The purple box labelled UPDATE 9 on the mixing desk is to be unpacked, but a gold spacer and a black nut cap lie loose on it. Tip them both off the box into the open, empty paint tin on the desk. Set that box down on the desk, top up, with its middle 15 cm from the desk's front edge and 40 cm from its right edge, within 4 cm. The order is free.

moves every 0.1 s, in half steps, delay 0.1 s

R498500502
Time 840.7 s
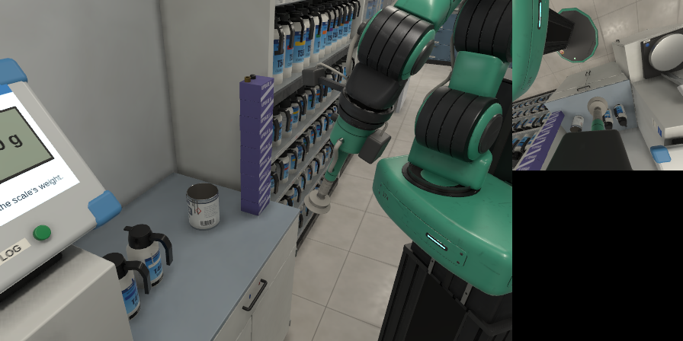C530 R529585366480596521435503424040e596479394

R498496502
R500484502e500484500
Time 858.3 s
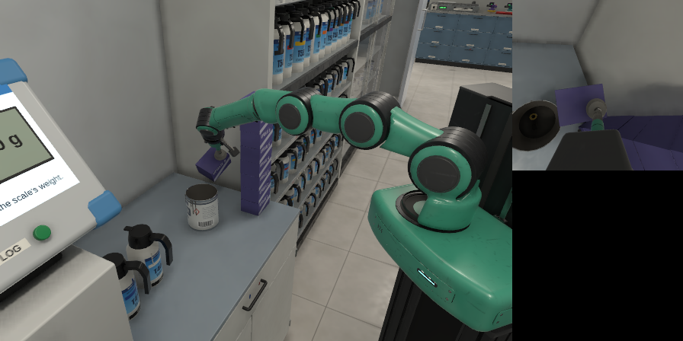C530 R472648530502573568561445557000e528571438

hold
hold
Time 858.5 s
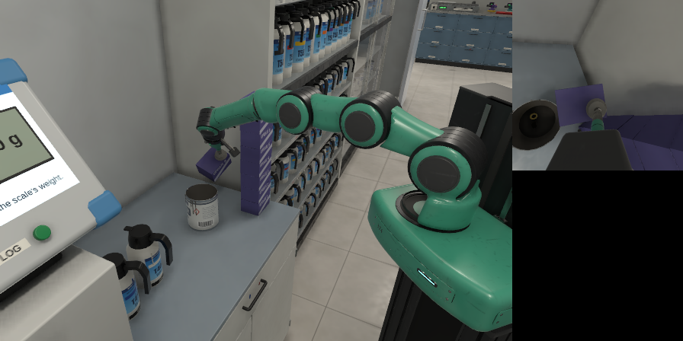C530 R472648530502573568561445557000e528571438

R497502506
hold
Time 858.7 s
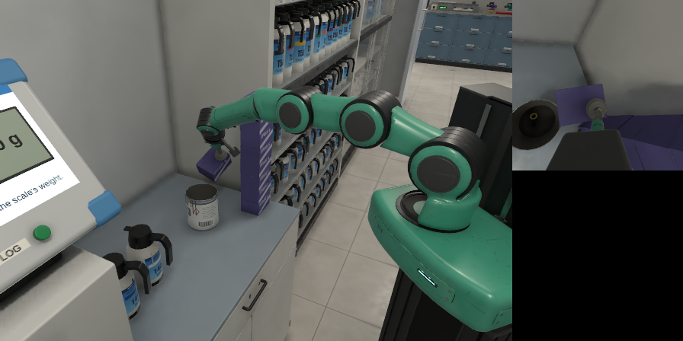C530 R473648530502573568561445557000e528571438

hold
R498500486498498500500
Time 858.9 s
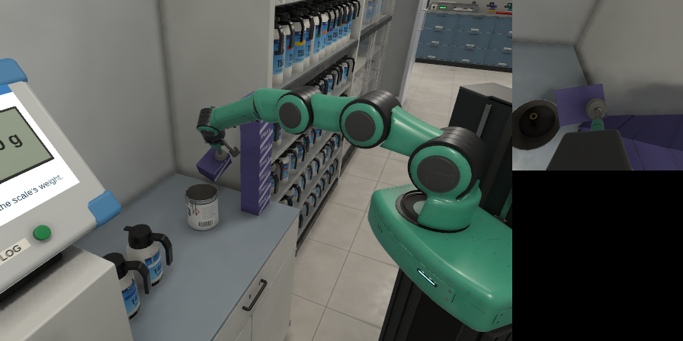C530 R473648530502573568561445557000e528571438

R500500464494498501500
R500498437490498502500
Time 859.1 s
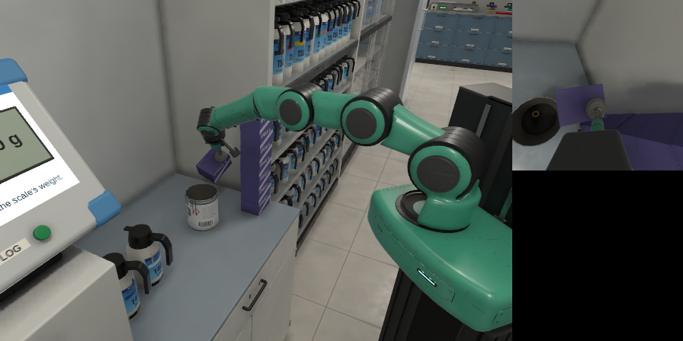C530 R473648527502574567560446558000e528569437

R503500415484496501500
R503500403480494501500
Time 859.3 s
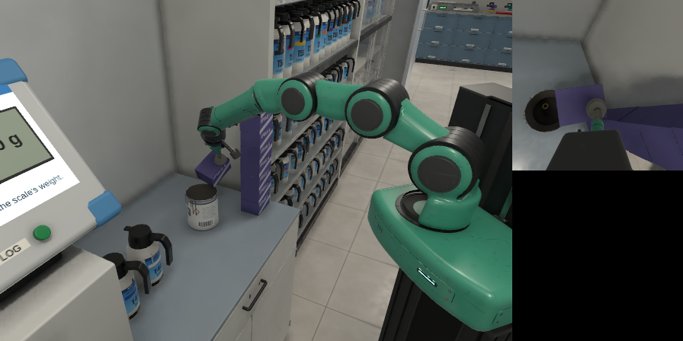C530 R473648519500577564560449562000e529562435

R504504399475492502500
R504506399471492502500
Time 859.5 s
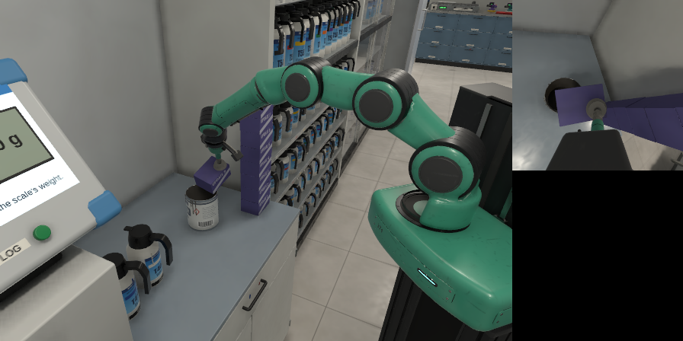C530 R474648508498582557559455567000e530553431

R502508397471490502500
R502518399473490504500
